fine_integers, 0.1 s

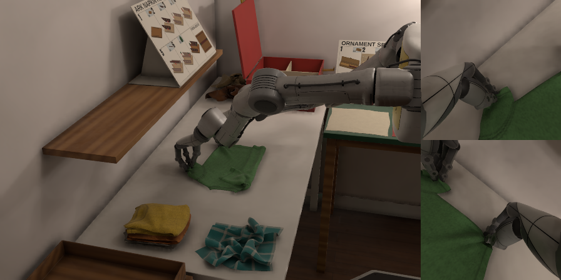R 747 -218 18, 3 0 -100, 100 1 3, 0, tips 17 42 134, 25 52 135, 7 52 135, -11 51 132. L 809 -14 23, 4 0 -100, -99 13 -4, 0, tips 17 -43 134, 26 -54 136, 4 -51 134, -11 -51 131. Base. Camera 240 1415 888, 29 -85 -45, -95 -30 -4
74682,-21760,1832,21919,22172,385,0,1713,4202,13421,2521,5229,13514,745,5197,13533,-1115,5131,13164,80888,-1406,2272,-20593,23400,-412,0,1731,-4296,13390,2639,-5379,13565,350,-5128,13406,-1137,-5066,13115,0,0,0

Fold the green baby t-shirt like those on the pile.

74504,-21778,2878,21808,22057,716,55,2307,8265,11167,1799,2850,12221,511,3908,12820,-1115,5209,13158,80037,-1364,4530,-20698,23113,-587,0,2255,-8278,11178,1757,-2860,12204,552,-4129,12793,-1134,-5082,13163,2,13,2
